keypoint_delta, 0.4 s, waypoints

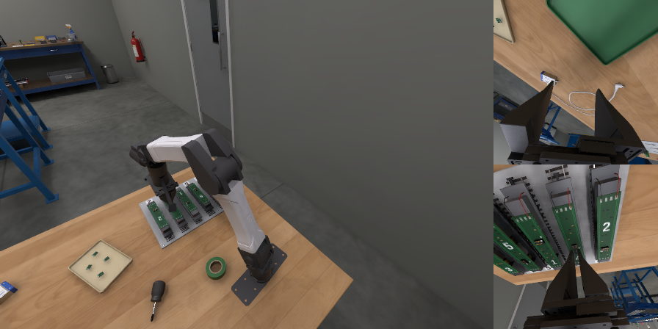R -286 587 501, -16 97 20, -77 0 -63, 9. L -587 521 33, -22 91 34, -33 26 -91, 75. Camera 1507, 0 63 78, 100 0 0

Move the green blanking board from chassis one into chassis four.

R499504502496501498503501503 L500500500
